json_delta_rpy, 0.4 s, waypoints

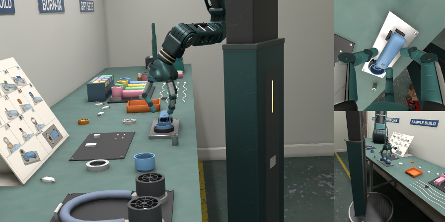R 147 119 69, 0 0 -100, -86 -51 0, 54, tips 0 -36 152, 30 17 152, -30 17 152. Base. Camera -669 1327 379, 54 -81 -21, -84 -55 -5

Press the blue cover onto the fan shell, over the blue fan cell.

{"arm": {"position": {"x": -1.3, "y": -2.2, "z": 0.8}, "grip": 0.38, "thumb": {"thumb_x": 0.0, "thumb_y": 0.0, "thumb_z": 1.0}, "index": {"index_x": 0.8, "index_y": 1.0, "index_z": 0.1}, "middle": {"middle_x": -0.5, "middle_y": 0.9, "middle_z": 0.5}}, "base": {"forward": 0.1, "left": 0.0, "turn_left": 0.0}}
